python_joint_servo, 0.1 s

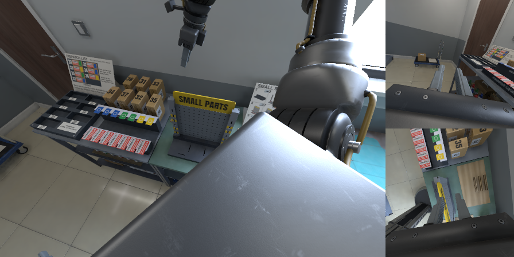R joints 140 52 -122 114 -72 24 117, 495 -348 522, 21 15 -97, 56 -83 0, 26. L joints -35 30 -24 115 53 5 20, 348 406 195, 96 29 0, 29 -96 0, 26. Torso joints 931. Base. Head -41 56. Camera 104 -47 795, 43 -37 -83, -65 -76 0
right.servo_j([2.445, 0.905, -2.133, 1.982, -1.259, 0.426, 2.036])
right.gripper.move(0.026)
left.servo_j([-0.616, 0.519, -0.423, 2.012, 0.928, 0.093, 0.345])
left.gripper.move(0.026)
torso.move(0.931)
base.move(0.000, 0.000, 0.000)
head.move(-0.714, 0.974)

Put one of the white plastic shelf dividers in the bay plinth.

right.servo_j([2.448, 0.910, -2.134, 1.984, -1.260, 0.426, 2.033])
left.servo_j([-0.617, 0.518, -0.424, 2.016, 0.929, 0.093, 0.340])
base.move(0.000, 0.000, -0.033)
